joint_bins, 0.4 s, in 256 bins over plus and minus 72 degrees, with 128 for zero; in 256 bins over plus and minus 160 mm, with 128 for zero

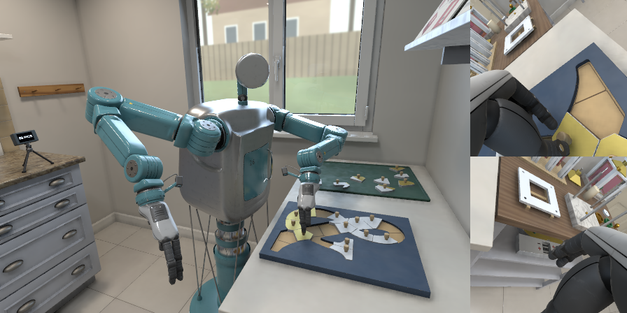R joints 70 147 -90 137 -106 30 -147, 198 -540 122, -5 0 -100, 88 -47 -5, 96, tips 15 -12 123, 21 106 124, 4 106 125. L joints 84 6 -92 103 56 -58 32, 384 -141 55, 0 0 -100, -33 95 0, 10, tips 15 -29 125, 15 -62 126, 6 -45 66. Torso joints 260. Base. Camera 635 -908 527, -52 80 -28, 84 54 -4

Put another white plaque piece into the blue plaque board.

128 128 128 128 128 128 128 255 128 128 128 128 128 128 128 128 128 133 128 133 131 135 123 128 23 128 127 128 128 128 128 128 129 131 128 128 128 128
